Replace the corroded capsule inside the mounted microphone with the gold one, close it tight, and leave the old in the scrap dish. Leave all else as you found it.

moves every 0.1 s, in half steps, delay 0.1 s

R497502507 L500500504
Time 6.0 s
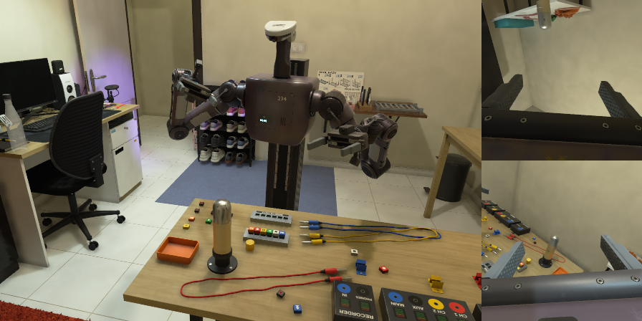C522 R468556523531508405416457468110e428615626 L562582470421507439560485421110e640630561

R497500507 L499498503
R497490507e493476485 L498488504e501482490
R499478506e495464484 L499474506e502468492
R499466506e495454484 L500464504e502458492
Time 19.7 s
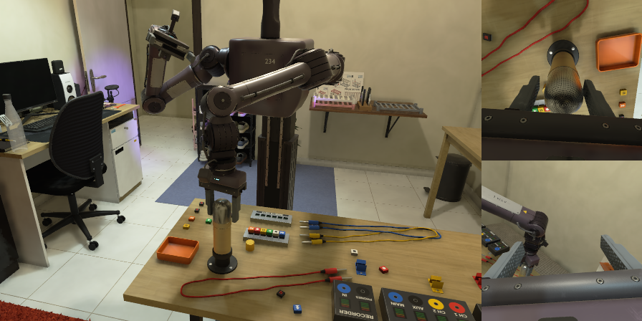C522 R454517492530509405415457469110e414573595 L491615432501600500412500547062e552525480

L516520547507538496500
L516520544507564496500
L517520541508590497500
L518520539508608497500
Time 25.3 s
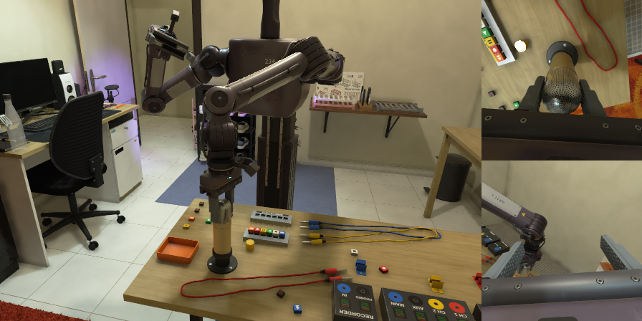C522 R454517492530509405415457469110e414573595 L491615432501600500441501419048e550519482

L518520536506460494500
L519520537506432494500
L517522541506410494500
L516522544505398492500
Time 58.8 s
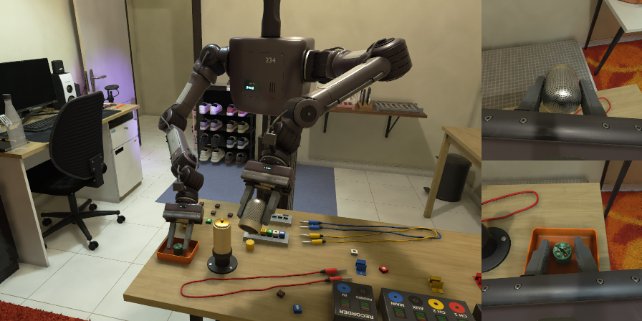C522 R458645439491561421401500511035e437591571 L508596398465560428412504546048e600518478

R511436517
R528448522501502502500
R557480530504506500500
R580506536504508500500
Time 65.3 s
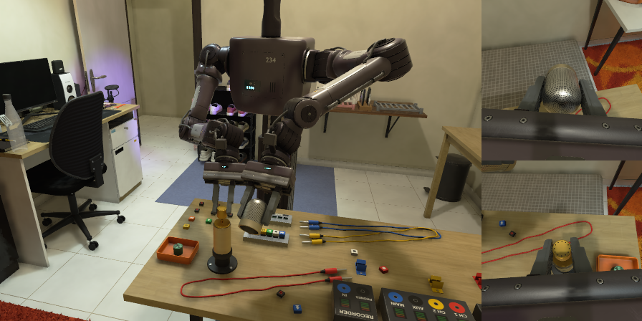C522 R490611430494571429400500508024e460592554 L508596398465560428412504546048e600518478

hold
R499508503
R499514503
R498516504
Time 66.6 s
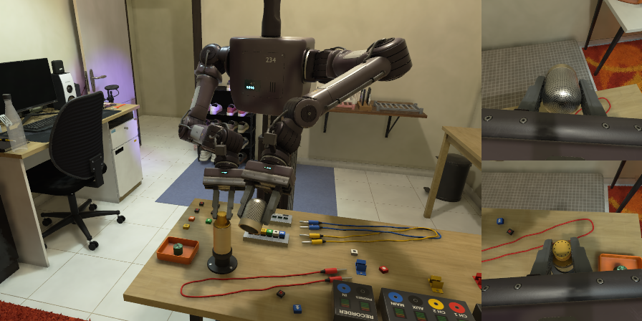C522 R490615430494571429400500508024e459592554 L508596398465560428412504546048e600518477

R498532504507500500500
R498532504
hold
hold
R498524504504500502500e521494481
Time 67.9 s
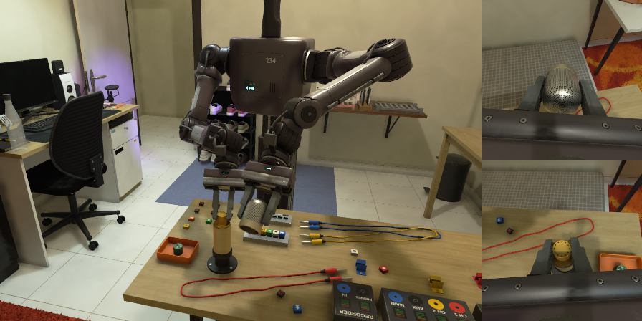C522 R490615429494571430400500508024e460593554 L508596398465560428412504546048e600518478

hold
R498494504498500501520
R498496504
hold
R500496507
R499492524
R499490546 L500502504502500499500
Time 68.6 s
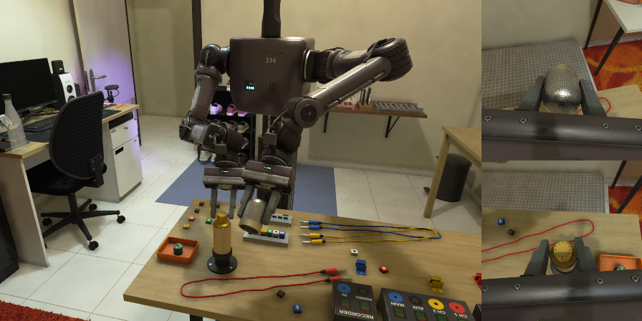C522 R491614430495570429400500508043e460593554 L508596398465560428412504546048e600518478

R501484564 L494502516508500495500
R502482577 L488504529518500491500
R503480586 L482506538525498487500
R505482592 L477506546531498485500
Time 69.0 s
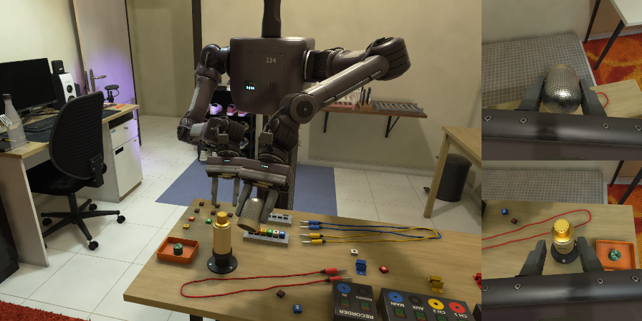C522 R492610442495571429400500508044e456596563 L507596401467566433412504547048e598517477

R504484595 L476506551534500483500
R505482597 L476508551534500483500e402500492
R507482596 L478508550534500483500
R507484588 L479506552534500483500
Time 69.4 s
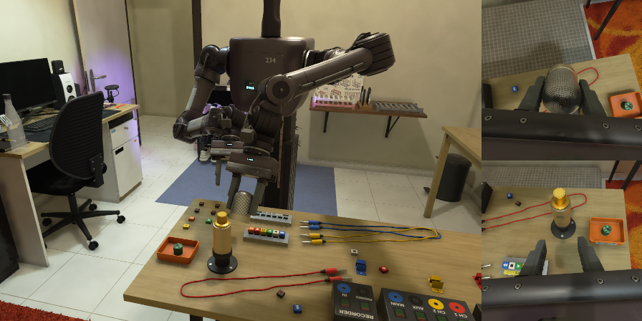C522 R493605466495571429400500507044e447599578 L501598412477586454412503548048e583513476

R507488569 L479508556536500482500
R507492548 L478512562536500482500
R507498526500500500500 L479514568536502482500
R505500508 L482520576536506479500
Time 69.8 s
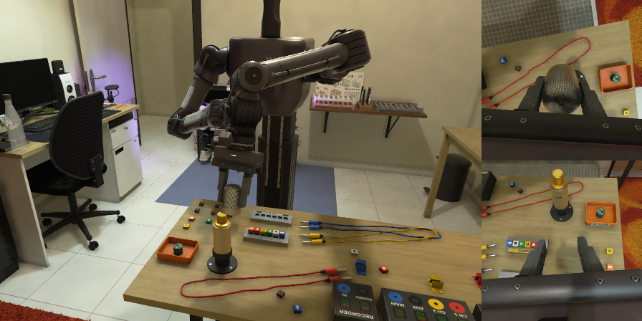C522 R494603479495571429400500508044e442597584 L495599422490597478412501548048e567514477

L488530581536508479500e357538537
L494538580533506481500e359542548
L502546563520506487500e392548539
L511560550510506494500e425558527
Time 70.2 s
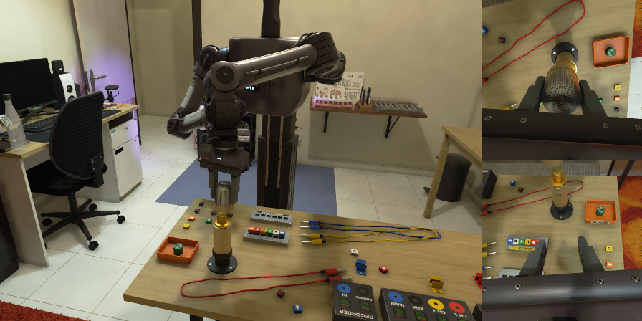C522 R494603479495571430400500508044e442598584 L491602430500600499412500548048e552515481

L523572543
L524566537
L522546538
hold
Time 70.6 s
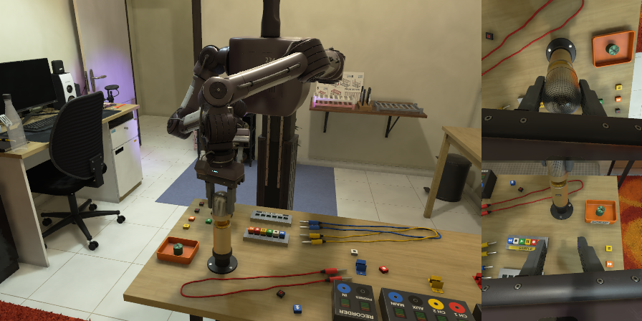C522 R494603480495571430400500508044e442597584 L490611432501600502412500548048e549520482

L520522542
hold
hold
hold
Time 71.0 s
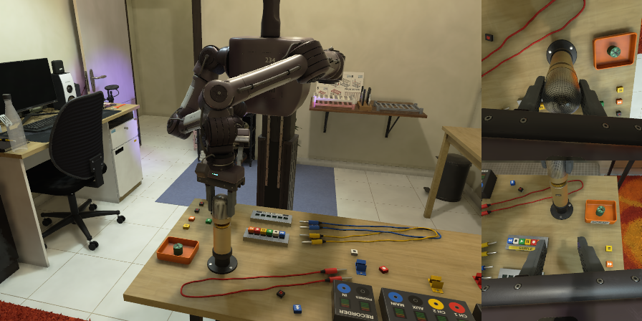C522 R494603480495571430400500508044e442597584 L490611431501600501412500548048e549521482

L521530544
L523536543
L522538541
L520534542
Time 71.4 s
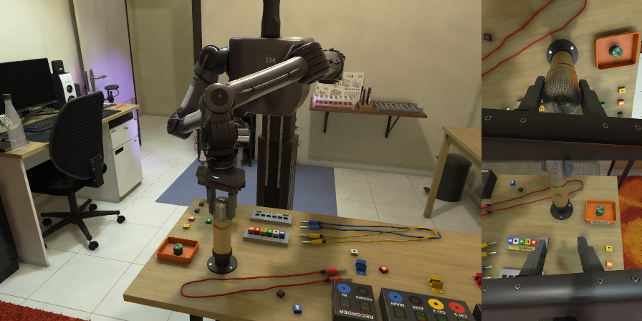C522 R494603480495571430400500508044e442597584 L490614431501600501412500548048e549522481

hold
hold
L520530539507532496500
L521528536507564496500
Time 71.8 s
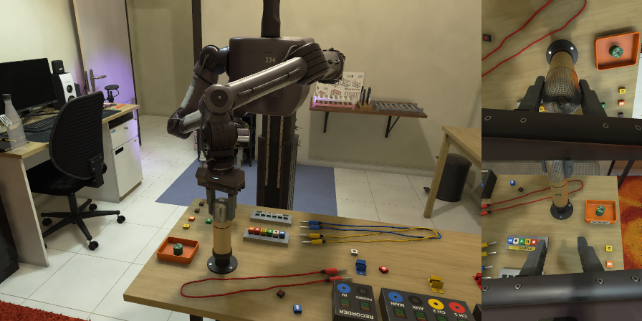C522 R494603480495571430400500508044e442597584 L490614431501600501414500551048e549522481

L521528536508592497500
L523528535508608497500e455530519
L523528535508616497500e458540515
L523528535508618497500e458544515
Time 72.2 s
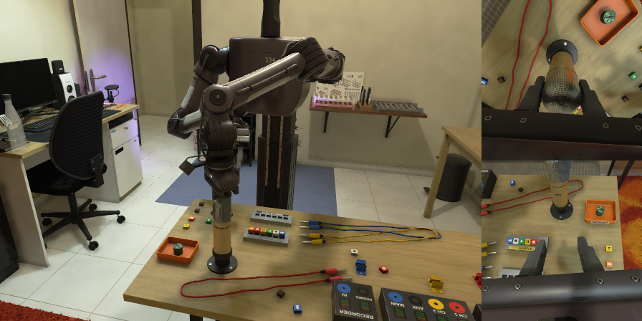C522 R494603480495571430400500508044e442597584 L490614432502600500478500597048e548519482

L523528535508618497500e459544514
L523528535508618497500e459544517
L523528535509618496500e456542517
L522528534509618496500e458542513
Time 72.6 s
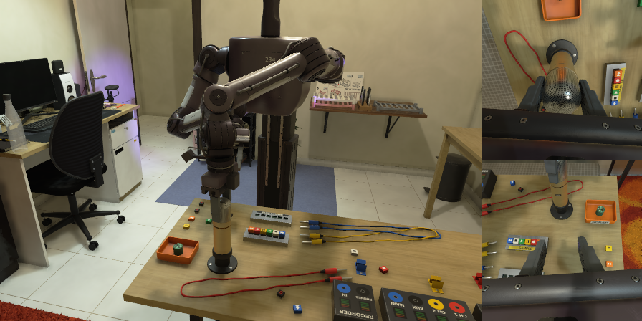C522 R494603480495571430400500508044e442597584 L490614432501600499551500586048e549519482

L522528534509620496500e460544512
L522528534509620496500e460544512
L522528534509620496500e456542516
L521528532509620496500e453544519
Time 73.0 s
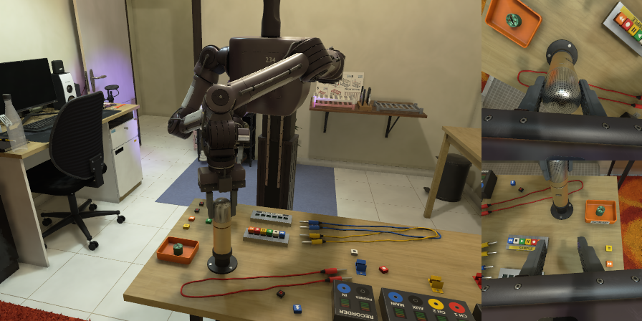C522 R494602480495571430400500508044e442598584 L490614432500600498599500517048e550520481

L521528532508620495500e455542515
L521526532508620495500e455538515
L519526530508620495500e450538518
L519526530507620496500e449536521
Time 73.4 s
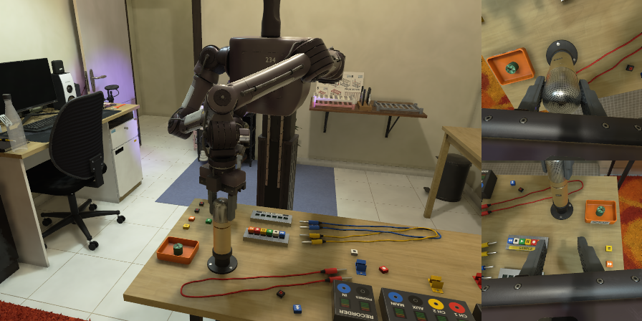C522 R494602480495571430400500508044e443598584 L491614432499600499576500435048e551520481

L518526531507620496500e447540522
L518526531507620496500e450544518
L519526530507618496500e448544519
L519526530507616496500e448542519
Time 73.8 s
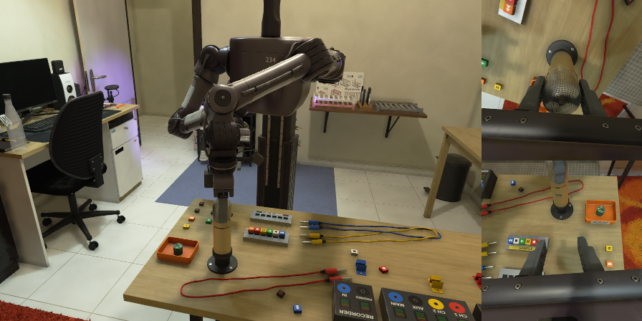C522 R494602480495571430400500508044e442598584 L491614432499600500489500401048e551520481

L518526529507600496500e446532520
L517526527504576495500e446528523
L517526527504544495500
hold
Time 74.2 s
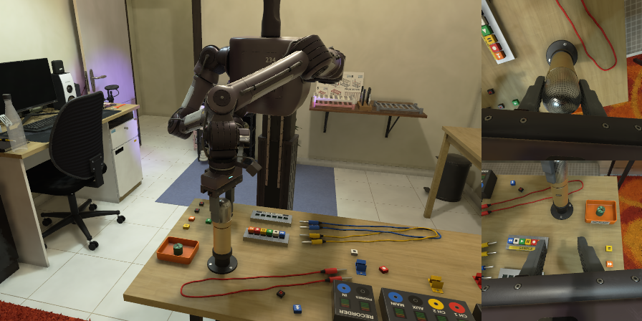C522 R494603480495571430400500508044e443598584 L491614432499600501438500421048e550518482

hold
L519526526504504495515
hold
hold
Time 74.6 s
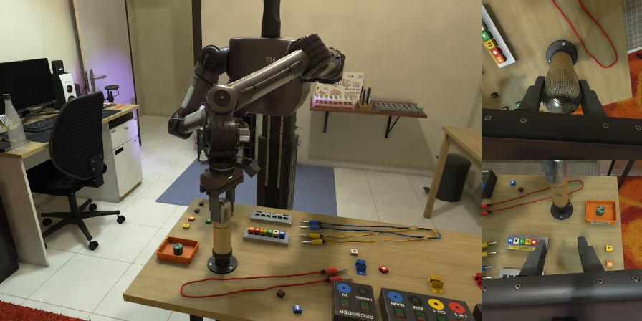C522 R494602480495571430400500508044e443598584 L491614432499600501437500422048e550518482

hold
hold
hold
L519514533505498497500
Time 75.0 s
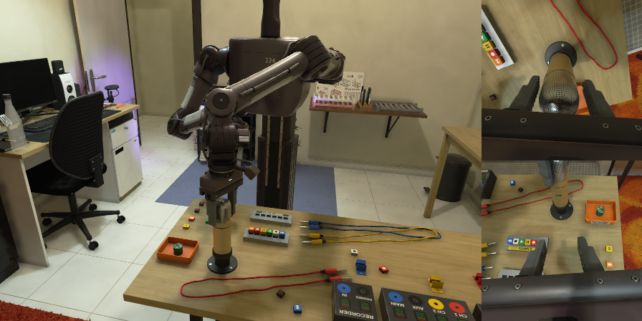C522 R494603479495571430400500508044e442598584 L491615431499600500437500422063e550518482

L518518536506474494500
L518522539506446494500
L515522542506420494500
L518522543505402492500
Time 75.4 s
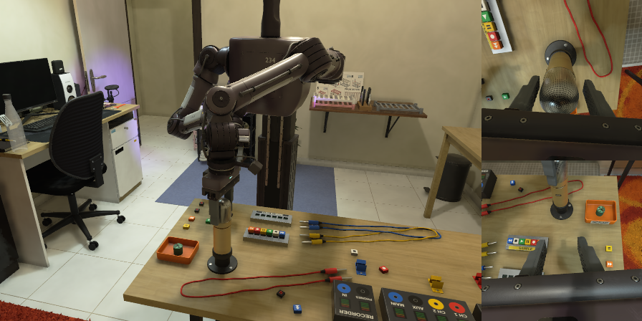C522 R494603480495571430400500508044e442598584 L490615431499600500465500406063e550519481

L516522547505396492500
L518522550505394492500
L516522551505396492500e449544521
L514522551505396492500e442532525
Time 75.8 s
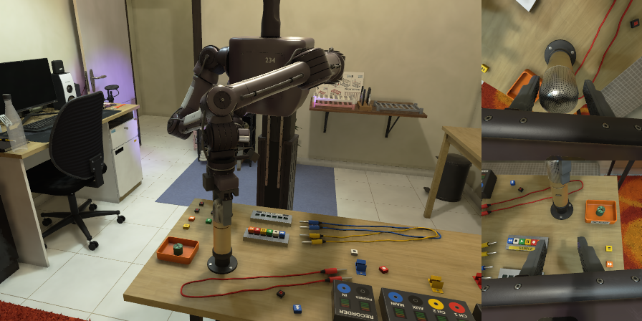C522 R494603480495571430400500508044e442598584 L491615431500600500548500412063e551525480

L512520552505396492500e442530525
L514518551506394494500e449534524
L515520550506394494500e449536524
L517522549505396492500e446534523
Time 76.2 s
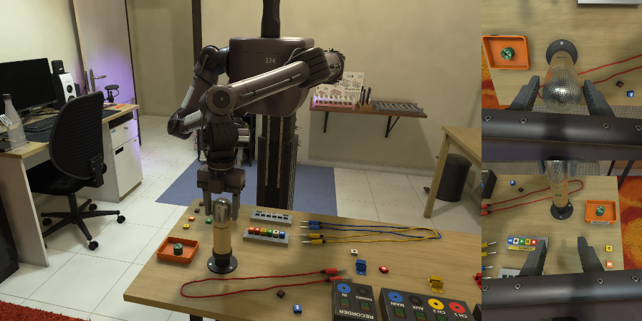C522 R494603480495571430400500508044e442598584 L490614431500600500598500480063e551525480

L515520550505396492500e446532523
L515520550505394492500e446532523
L515520550505394492500e446530523
L514520551505396492500e445532521
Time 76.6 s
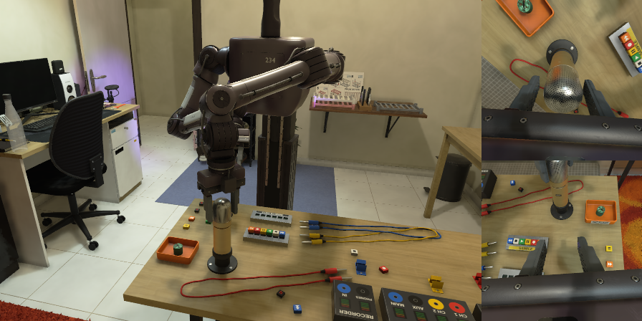C522 R494603480495571430400500508044e442598584 L491614431500600500578500562063e550524480

L515520550505396492500e446534520
L517524549505394492500e446536523
L517524549505394492500e446536520
L515522550505396492500e448536522
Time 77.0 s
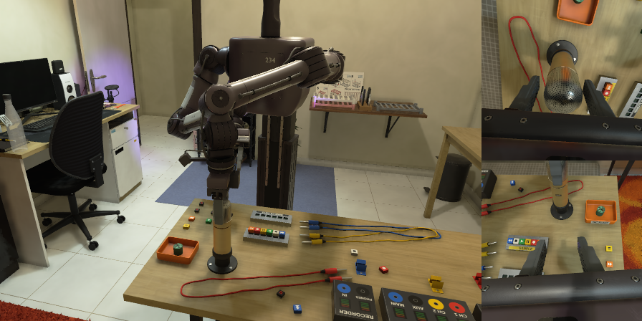C522 R494603480495571430400500508044e442598584 L490614431501600500492500600063e550524481

Re531516497 L517522549505394492500e449536521
L516520547505398492500e446536520
Re529510498 L518522550506414494500e449534521
L517522549506436494500e451532520
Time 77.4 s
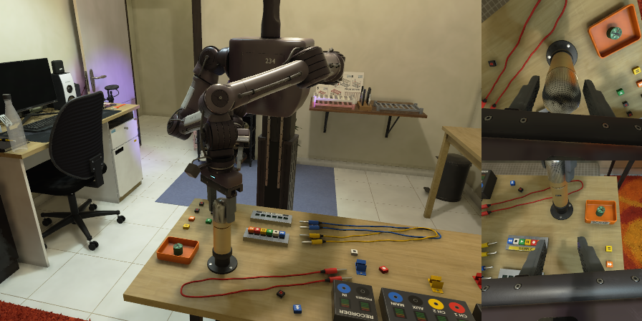C522 R494603480495571430400500508044e442598584 L490614432501600500428500569063e550524481

L519522545506466494500
L516524547
hold
hold
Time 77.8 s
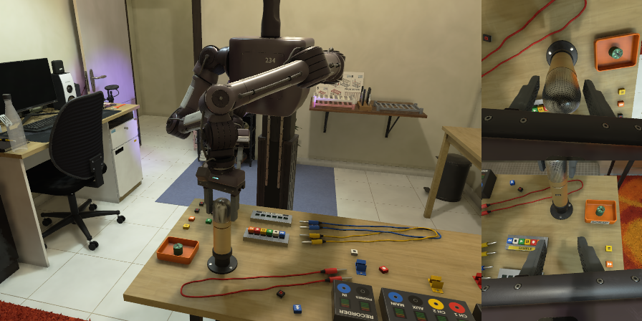C522 R494603480495571430400500508044e441597584 L490614431500600500412500548063e550524481

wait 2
L517522549507508496460
L517522549507508496460
L516522547506508494460
hold
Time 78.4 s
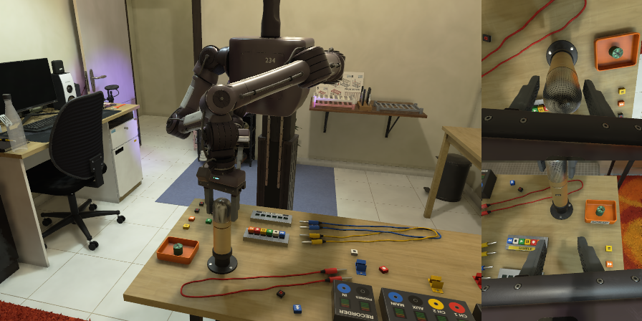C522 R494603480495571430400500508044e441597584 L491614431500600501412500548063e551524480

hold
L517522549507506496460
L517522549507506496490
L517522549507508496490
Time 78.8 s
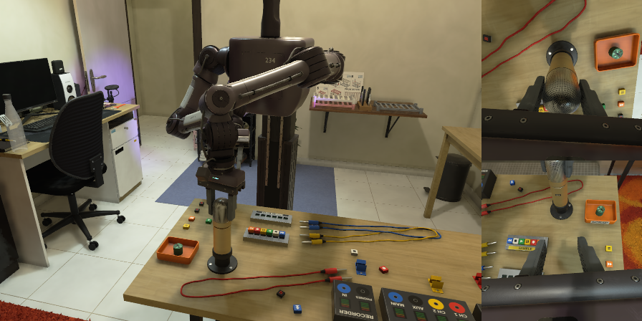C522 R494603480495571430400500508044e441597584 L490614431500600500412500548048e550524481

L517522549507508496490
hold
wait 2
L517522549507522496500
L518522546507550496500
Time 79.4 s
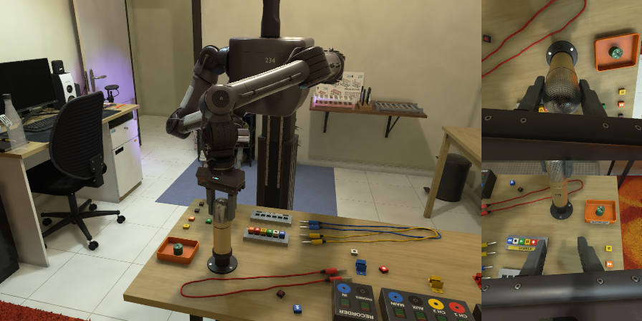C522 R494603480495571430400500508044e441597584 L490614431500600500412500548048e550524480

L518522543507578496500
L519520540507602496500
L520520539508614497500
L520520539508618497500
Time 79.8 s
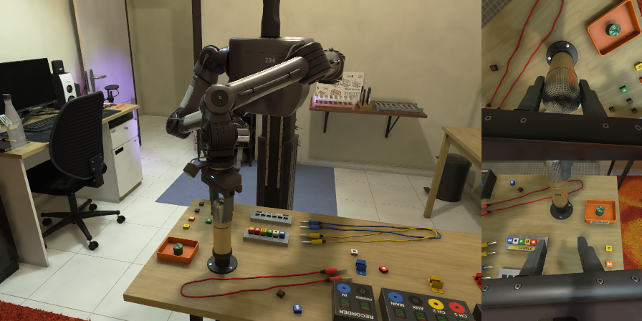C522 R494603480495571430400500508044e441597584 L490614431500600500457500590048e550520481

L522520538508618497500e454536518
L521520536508618497500e455544515
L521520536508618497500e455542515
L521520536507618496500e455542515
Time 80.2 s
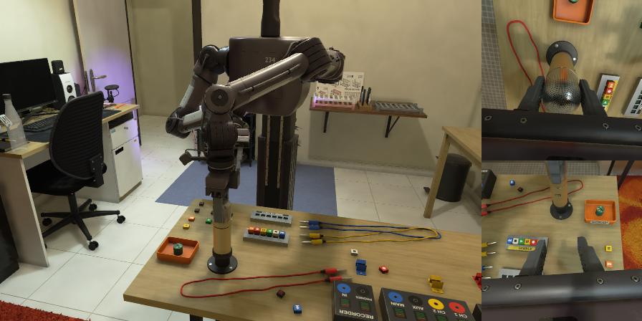C522 R494603480495571430400500508044e441597584 L490614432500600500542500591048e550519481

L521520536507618496500e455542515
L521520536507618496500e451538520
L520520535507618496500e449534521
L520520535507618496500e453538516
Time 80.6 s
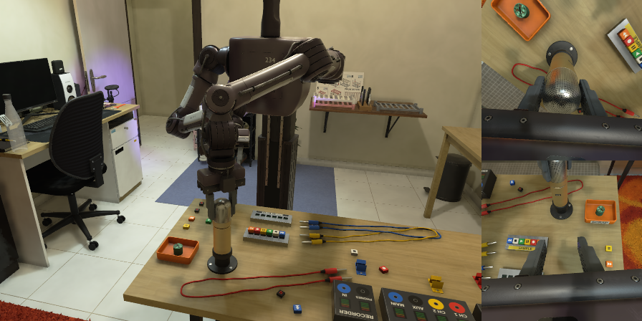C522 R494603480495571430400500508044e441597584 L490614432500600500593500537048e551519481

L520520535507618496500e453538516
L520520535507618496500e451540517
L519520533507618496500e448540519
L519520533507618496500e448538519
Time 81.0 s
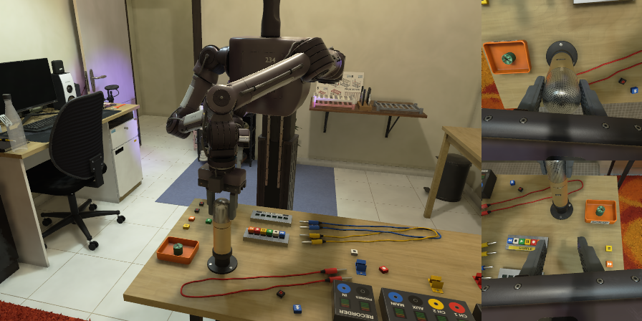C522 R494603480495571430400500508044e441597584 L491614432500600500588500453048e551519481

L517520534507620496500e450536518
L517520534507618496500e448538519
L517520534507618496500e448536519
L517520534507618496500e450538515
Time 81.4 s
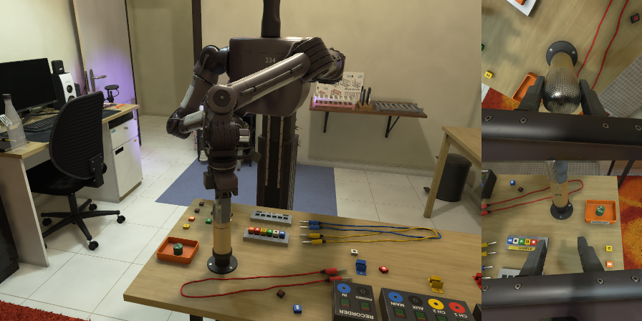C522 R494603480495571430400500508044e441597584 L491614432500600500521500402048e551519481

L517520534507608496500e448536519
L517520534507588496500e448536519
L517520534507560496500e450540518
L517520534504528495500e453542516
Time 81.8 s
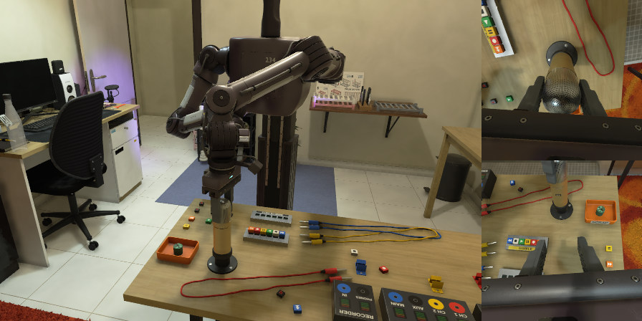C522 R494603480495571430400500508044e441597584 L491614431500600500442500418048e550518482

hold
hold
hold
L518520536507502496514
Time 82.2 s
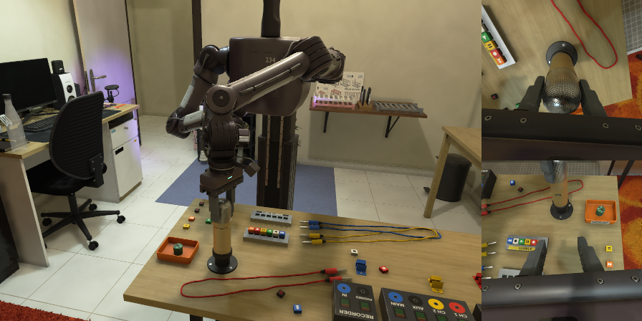C522 R494603479495571430400500508044e441597584 L491614431500600500437500422048e550518481

hold
hold
hold
L518520536504504495500
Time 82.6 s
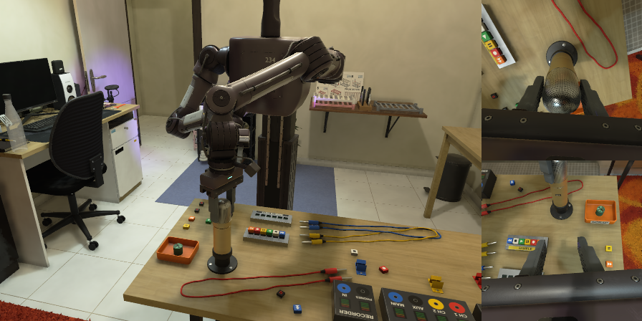C522 R494603480495571430400500508044e441597584 L491614431500600501438500422062e550519481

hold
hold
hold
L517520537507488496500
L515520538506462494500
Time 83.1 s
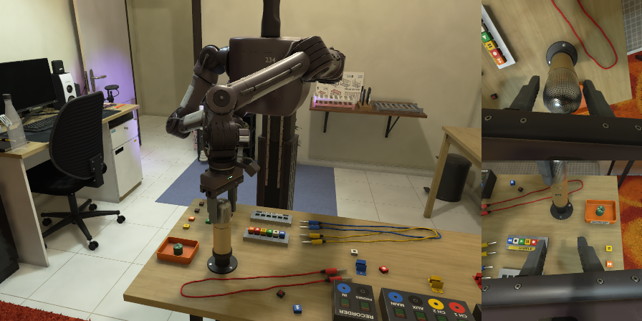C522 R494603480495571430400500508044e441597584 L491614432500600500439500421062e551519481

L516520540506434494500
L515522545506410494500
L516522547505398492500
L515522550505396492500
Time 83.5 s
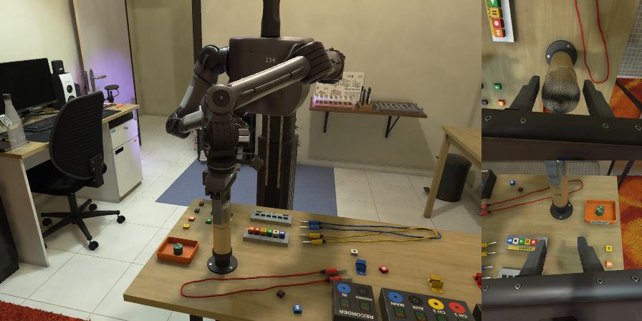C522 R494603480495571430400500508044e441597584 L490614431500600500484500401062e551522481

L515522550505396492500e446542520
L515522550505396492500e445534521
L513518549503396493500e449528524
L514522551505394492500e446530523
